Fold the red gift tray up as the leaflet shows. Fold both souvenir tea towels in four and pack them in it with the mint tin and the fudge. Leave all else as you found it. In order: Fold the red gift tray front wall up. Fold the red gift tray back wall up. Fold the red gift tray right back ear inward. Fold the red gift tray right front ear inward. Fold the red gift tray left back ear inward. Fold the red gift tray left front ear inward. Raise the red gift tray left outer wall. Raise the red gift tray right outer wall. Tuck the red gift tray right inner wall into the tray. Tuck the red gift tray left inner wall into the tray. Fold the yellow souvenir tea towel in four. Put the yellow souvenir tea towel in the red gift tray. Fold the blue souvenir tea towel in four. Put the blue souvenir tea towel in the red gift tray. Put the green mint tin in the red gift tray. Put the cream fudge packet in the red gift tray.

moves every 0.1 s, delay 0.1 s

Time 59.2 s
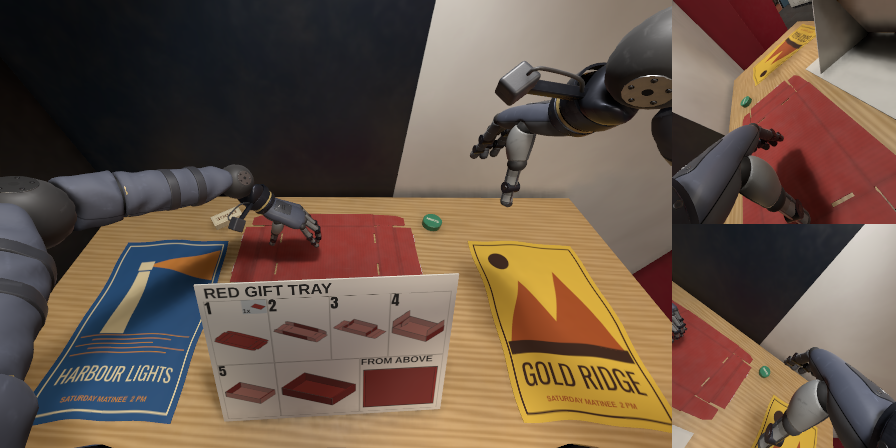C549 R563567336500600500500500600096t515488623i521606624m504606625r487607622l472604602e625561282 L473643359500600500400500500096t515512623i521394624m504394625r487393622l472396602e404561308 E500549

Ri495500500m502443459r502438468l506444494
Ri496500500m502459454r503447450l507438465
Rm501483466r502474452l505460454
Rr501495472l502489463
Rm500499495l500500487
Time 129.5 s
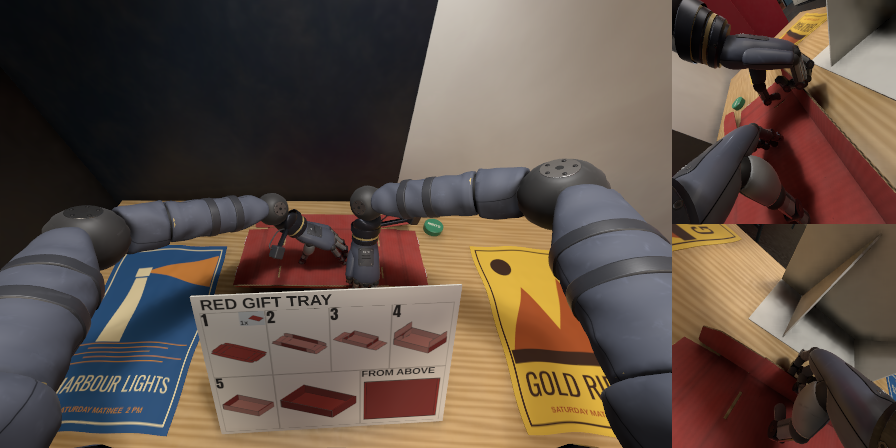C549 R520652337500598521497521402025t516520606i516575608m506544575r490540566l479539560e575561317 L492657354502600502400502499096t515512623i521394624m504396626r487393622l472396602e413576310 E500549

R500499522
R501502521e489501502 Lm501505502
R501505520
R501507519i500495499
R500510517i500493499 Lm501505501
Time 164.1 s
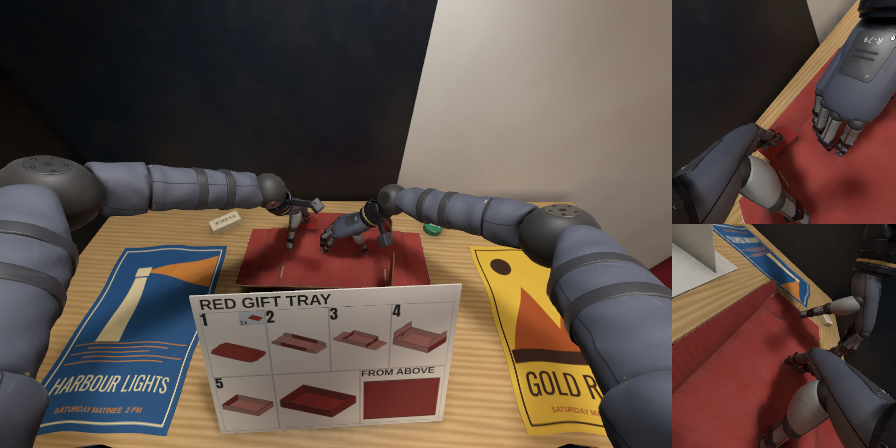C549 R507657363499600501400499507096t515488623i522606624m504606625r487607622l472604602e582577312 L474646371495599484473483405096t515512623i521395624m504394626r487393622l472396602e412557313 E500549

Rm498504500 L498502502
L498502503
hold
L499502502
hold
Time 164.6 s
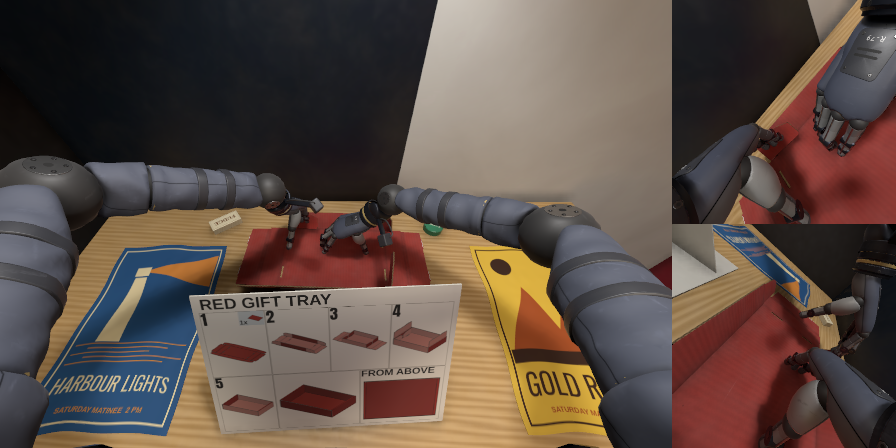C549 R507657363499600501400499507096t515488623i522606624m504607625r487607622l472604602e582577312 L474646372495599484473483405096t515512623i521394624m504394626r487393622l472396602e412557313 E500549

hold
hold
Rm498504501
Li500498499
Li499500500
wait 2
L489495498500503500500i501500500
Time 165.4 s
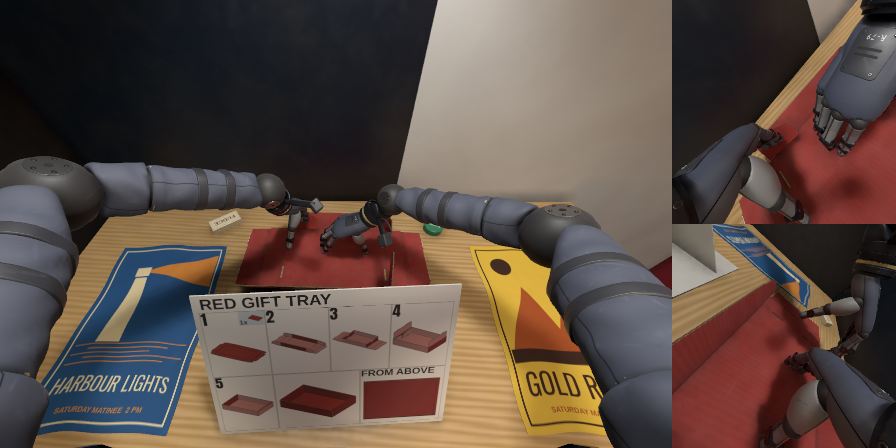C549 R507657363499600501400499507096t515488623i522606624m504606625r487607622l472604602e581577312 L473646372495599484473483405096t515512623i521395624m504394626r487393622l472396602e412557313 E500549

L478489495500506500500i501500500
L472487493499507500500
L471488493499507500500
Rm499504501e494499502 L467490494500511499500e473490484
L463492496500515499500
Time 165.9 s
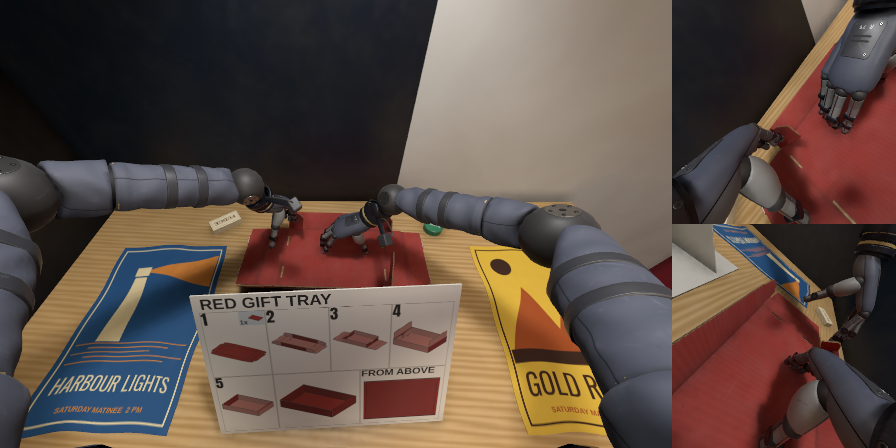C549 R507657363499600501400499507096t515488623i522606624m504606625r487607622l472604602e582577312 L463641368493599484464483408096t515512623i521396625m504394626r487393622l472396602e402553308 E500549

L460494496499517500500
L461495495499518500500
L470497491500517500500
L480499486500516500500
Rm498505500 L486500482499516501500
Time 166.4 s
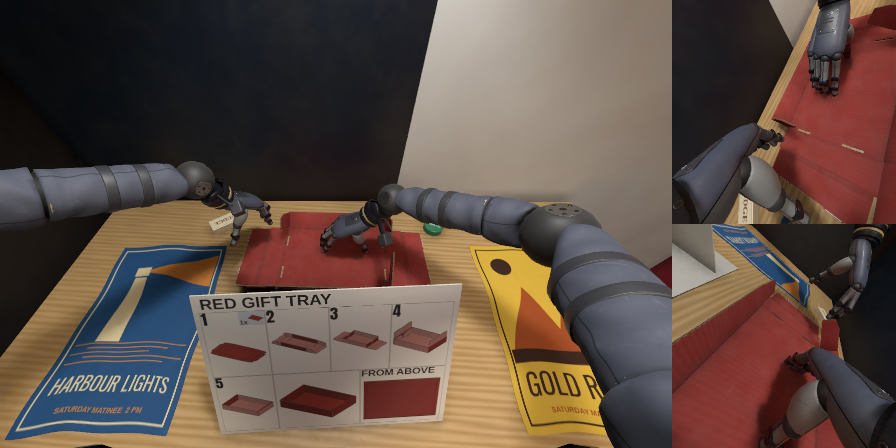C549 R507656363499600501400499507096t515488623i522606624m504606626r487607622l472604602e582577312 L444637364490599487438484423096t515512623i521396625m504394626r487393622l472396602e388552297 E500549

L486500482499516501500
L486500482500516500500
Rm498505500 L486499482500516500500e487500485
L485499482499516500500e489499486
L486500481499515500500
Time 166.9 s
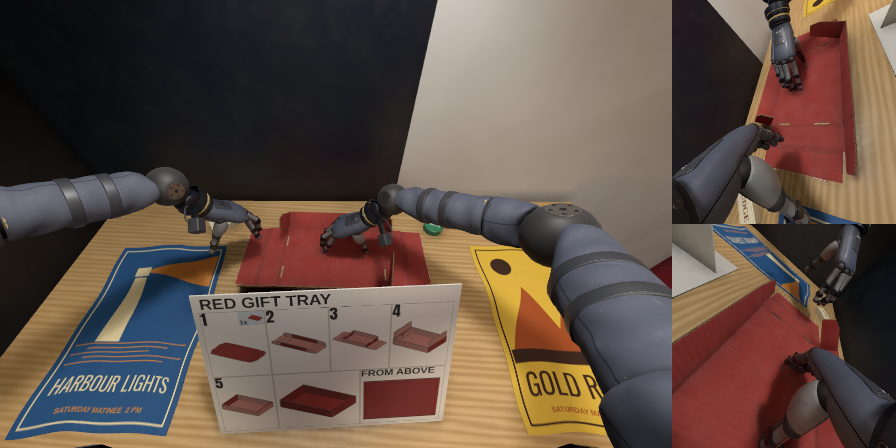C549 R507656363499600501400499507096t515488623i522606624m504606626r487607622l472604602e582577312 L436636354485599491418483445096t515512623i521396625m504394626r487393622l472396602e379553288 E500549

L491502472499514500500
L495504461499514500500
L497505456500513500500
L497505456500513500500
L497505456499513500500e487499474
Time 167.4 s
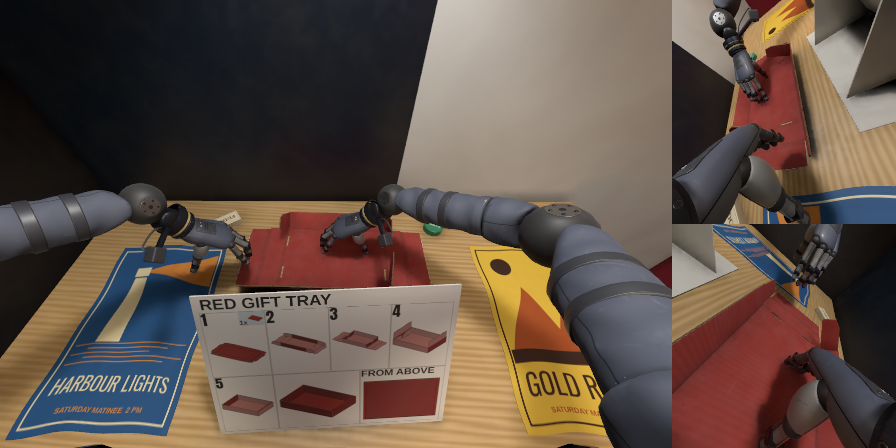C549 R507657363499600501400499507096t515488623i522606624m504606625r487607622l472604602e581577312 L432637336483598495407483469096t515512623i521396625m504394626r487393622l472396602e372555277 E500549

Rm498505499 L498507458499512500500e490500477
L501515467499508500500e494503485
L504526477499504500500e499505497
L505531491499502499500e504509508
Rm499502501 L504530501e507509515
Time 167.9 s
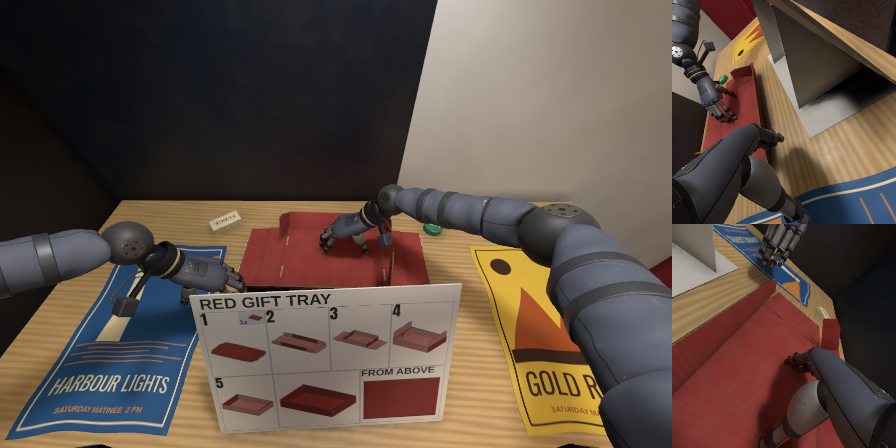C549 R507657363499600501400499507096t515488623i522606624m503609624r487607622l472604602e581577312 L433645315483598498403482486096t515512623i521396625m504394626r487393622l472396602e368557268 E500549

L502519504e505505511
Rm500500502 L500507503e501503502
Rt501500500
Rm500498502
hold
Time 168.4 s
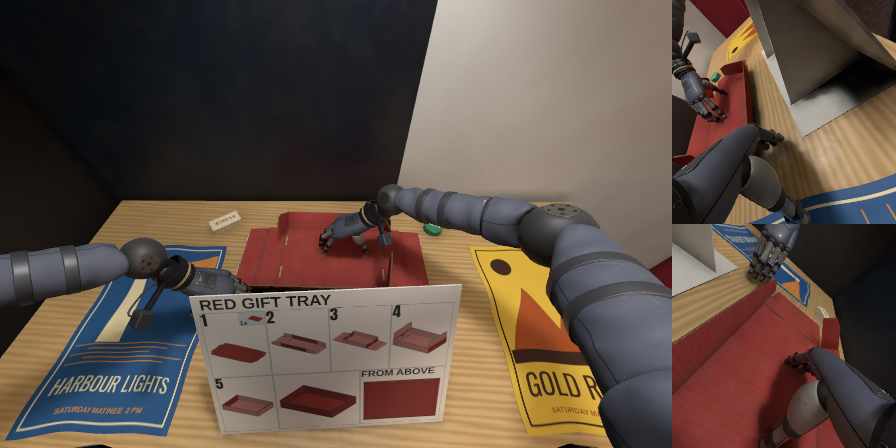C549 R507657363499600501400499507096t515488623i522606624m503610624r487607622l472604602e581577312 L433651316483599498402483487096t515512623i521396625m504394626r487393622l472396602e369559270 E500549

Rm500497502
Rm500496502 L501500502
Rm500495502
L500500501
Rm500494502 L500500501
Rm500493502
hold
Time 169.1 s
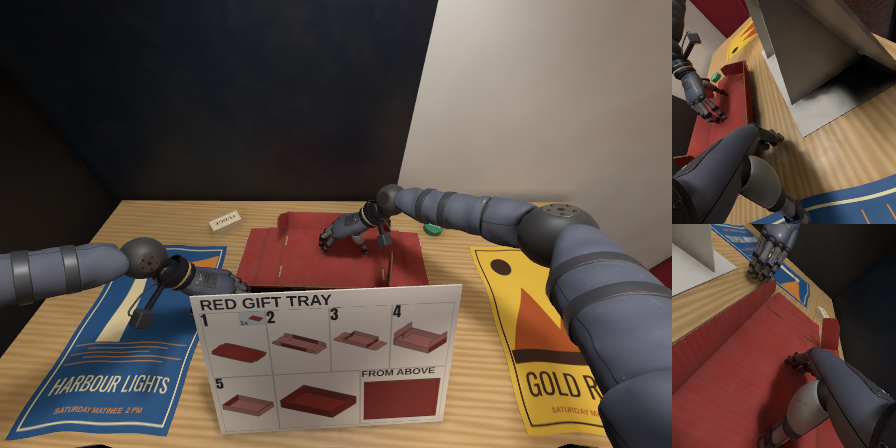C549 R507657363499600501400499508096t515488623i522606624m504610625r487607622l472604602e581577312 L434651316483599498402483487096t515512623i521396625m504394626r487393622l472396602e369558270 E500549

Rm500492503 L500501506
L501501514
Rm501491503 L503500519
L503500521
Rm501491502 L503500521
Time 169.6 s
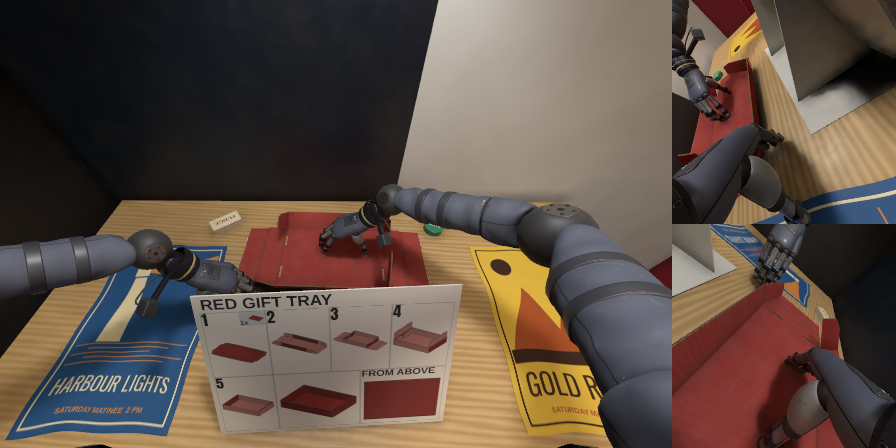C549 R507657363499600501400499508096t515488623i522606624m504609625r487607622l472604602e581577312 L435651323483599498402483487096t515512623i521396625m504394626r487393622l473396602e371559275 E500549

L503499520
Rm501490502 L504497519
L504496518
L505496518l499500500e508498513
Rm501490502 L508497518500502501500e510496516
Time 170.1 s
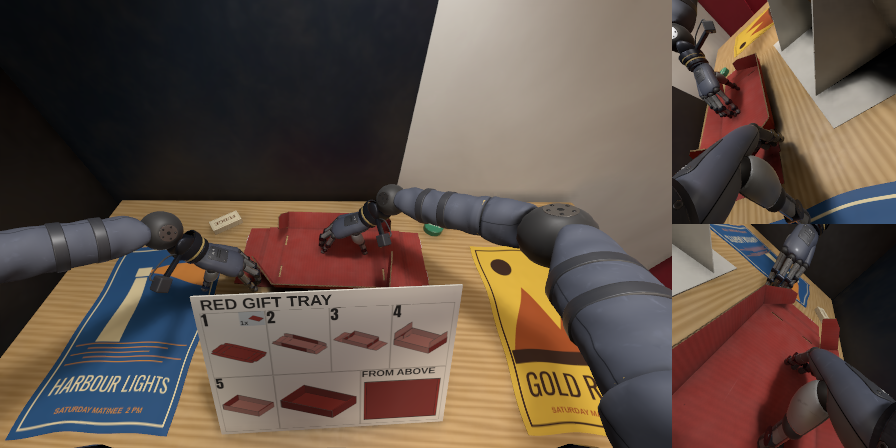C549 R507657363499600501400499508096t515488623i522606624m504608625r487607622l472604602e581577312 L436649331483599498402483487096t515512623i521396625m504394626r487393622l472396602e375560280 E500549

L510497518500504501500
L511497518500504500500
Rm501490502 L512497518500504500500
L514498516500504500500
L515498515500505500500m500499499
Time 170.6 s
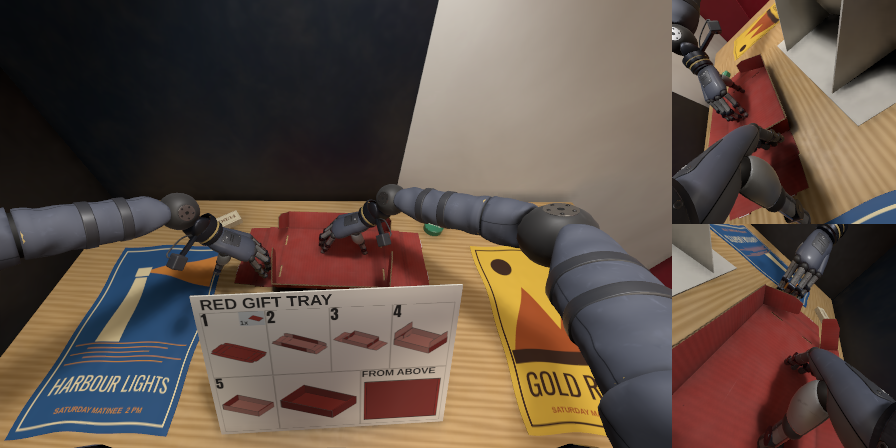C549 R507657363499600501400499508096t516488623i522606624m504607625r487607622l472604602e581577312 L442647340483598499402483493096t515512623i521396625m504394626r488393622l472396602e381560288 E500549

L516497514500506500500
L516498513500506500500
L516500510500506500500
Rm500490503 L517500508500507500500
L517501507500507500500
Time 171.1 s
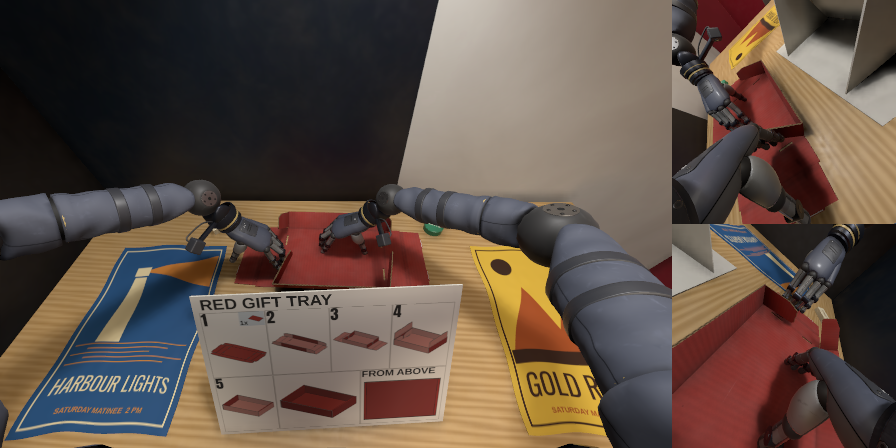C549 R507657363499600501400499508096t516488623i522606624m504606625r487607622l472604602e581577312 L450646347483598501402483504096t515512623i521396625m504394625r488393622l472396602e388561296 E500549

L519502505500508500500e516500514
L523504502500511500500i500498499
L524504499500512500500i500497499
L521505495500511500500
L514505494500508500500i500495498
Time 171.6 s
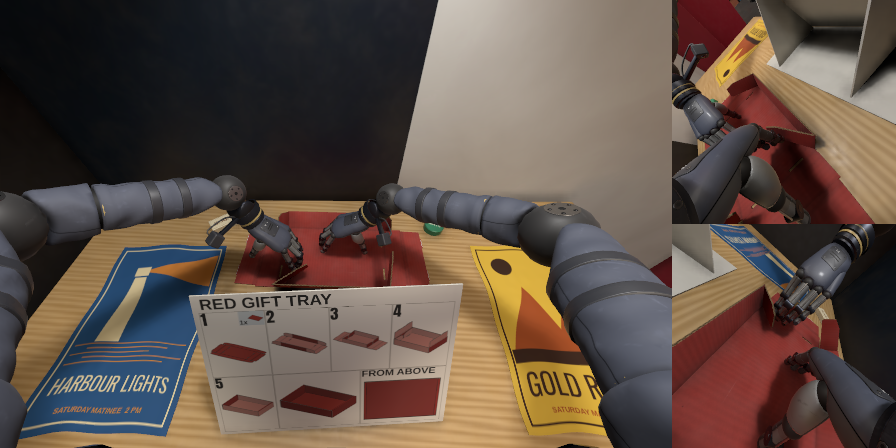C549 R506656363499600501400499508096t516488623i522606624m504606626r487607622l472604602e581577312 L462647347483598504404483522096t515512623i521397625m504393625r488393622l472396602e396562303 E500549

hold
Rm501491502 Li500497499
hold
hold
L492498505500494500500
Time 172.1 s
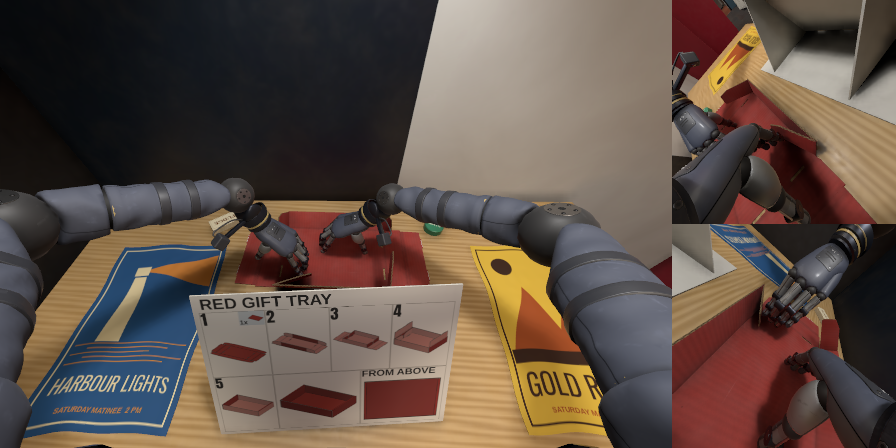C549 R507656363499600501400499508096t516488623i522606624m504606626r487607622l472604602e582577312 L464648346483598505405483527096t515512623i521393624m504393625r488393622l472396602e399564305 E500549

L482496509500489500500
Rm500492501 L473495507500486500500i500501500
L467496502499486500500i500502501e478492483
L465496499499489499500e478493482
L467497498500491498500
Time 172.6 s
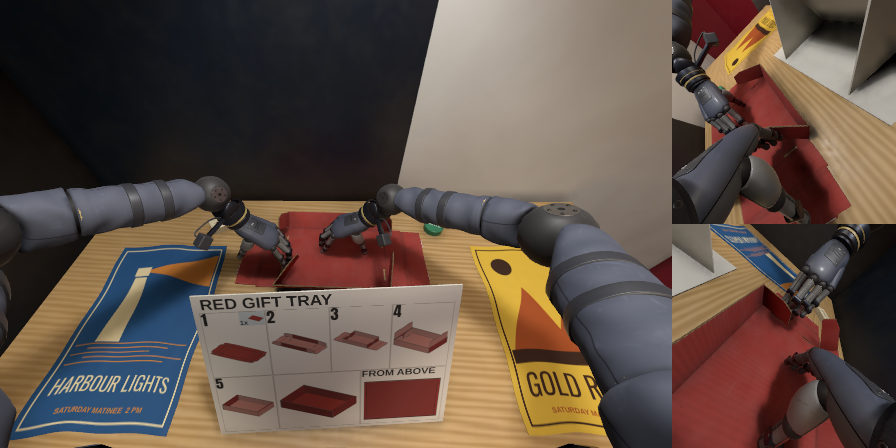C549 R507657363499600501400499508096t516488623i522606624m504605625r487607622l472604602e581577312 L450646348483599501402483505096t515512623i521394624m504393625r488393622l472396602e389561297 E500549

L468498498500492498500
L467497499500492498500
Rm500493502 L463497499500493496500
Rm500493503 L459498498500494494500e481499476
L457498498501494494500
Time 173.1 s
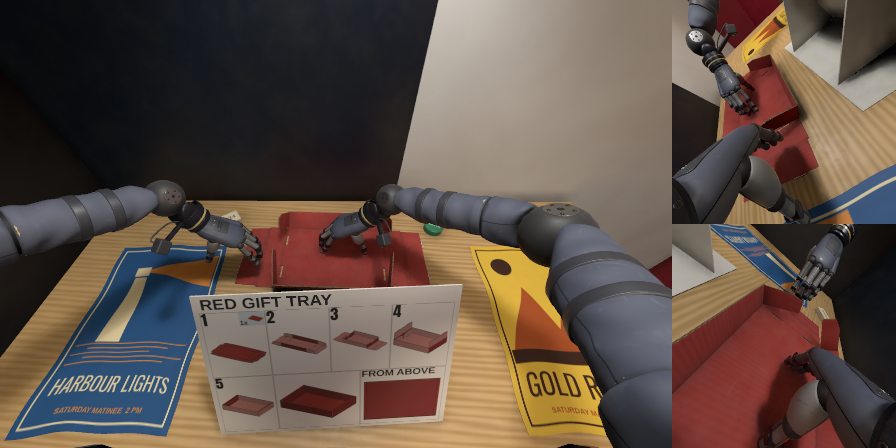C549 R507657363499600501400499508096t516488623i522606624m504606625r487607622l472604602e581577312 L433644346489599499401489493096t515512623i521394624m504393625r488393622l472396602e380561287 E500549

L457497499501494494500
Rm500494502 L457498499500494494500
L457499499500495494500
L457498499501495494500
L460498499501494494500
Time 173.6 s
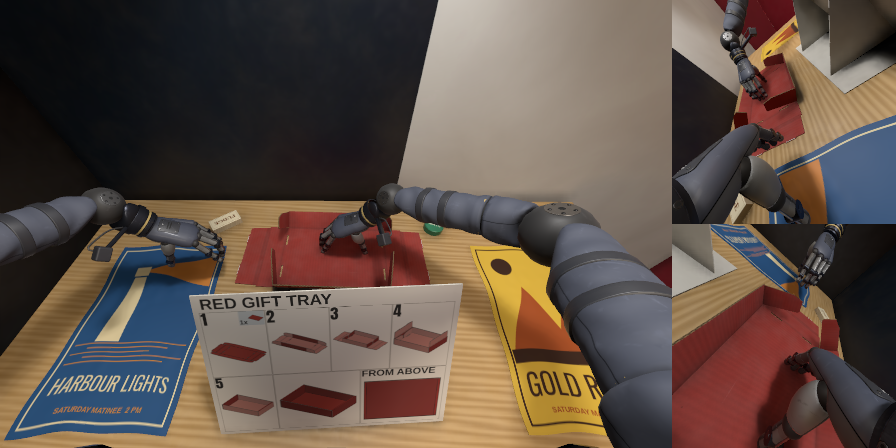C549 R507656363499600501400499508096t516488623i522606624m504605625r487607622l472604602e581577312 L410642345501600501402501482096t515512623i521394624m504393625r488393622l472396602e372562275 E500549

Rm500495502 L475499500
hold
hold
hold
hold
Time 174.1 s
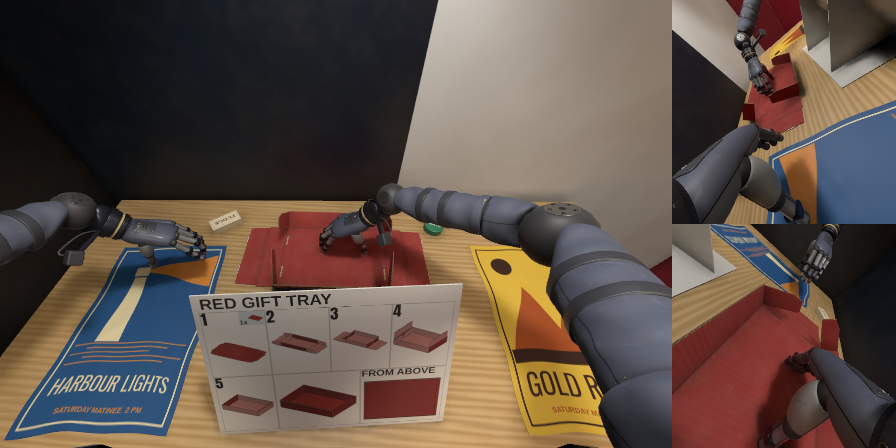C549 R507656363499600501400499508096t516488623i522606624m504606626r487607622l472604602e581577312 L401641345505600502403505478096t515512623i521394624m504393625r488393622l472396602e370563271 E500549

Rm500495502
hold
L500501501
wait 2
Rm500496501 Lt505497501i500498499
Lt533476502i501490496m500493499r500497499l500499500
